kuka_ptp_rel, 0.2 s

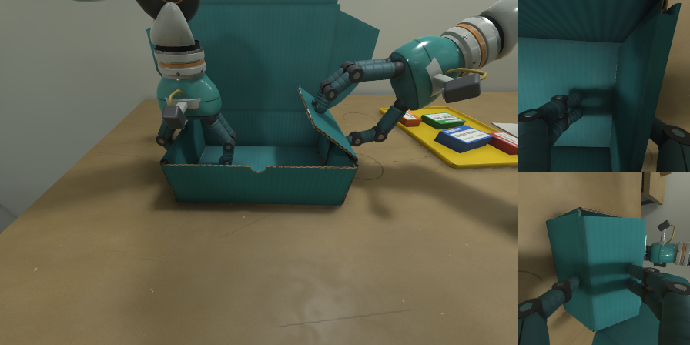R joints 48 56 -39 95 110 -61 -62, 473 -119 99, 3 80 -60, 1 60 80, 64, tips 0 -41 145, 12 40 147, -12 40 147. L joints 83 42 -81 89 81 -77 -26, 481 103 20, 0 2 -100, 3 100 2, 55, tips 0 37 145, 12 -36 147, -12 -36 147. Torso joints 474. Base. Head 0 40. Camera 191 0 235, 77 0 -64, 0 -100 0

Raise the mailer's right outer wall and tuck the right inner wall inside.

R: PTP_REL {A1 8.44, A2 0.01, A3 -7.40, A4 2.98, A5 -11.05, A6 -3.59, A7 13.10}
R: GRIP(54.0)
R: SET_thumb({thumb_x 0.0, thumb_y 6.3, thumb_z -0.9})
R: SET_index({index_x 0.0, index_y -3.2, index_z 0.1})
R: SET_middle({middle_x 0.0, middle_y -2.8, middle_z 0.0})
L: GRIP(65.5)
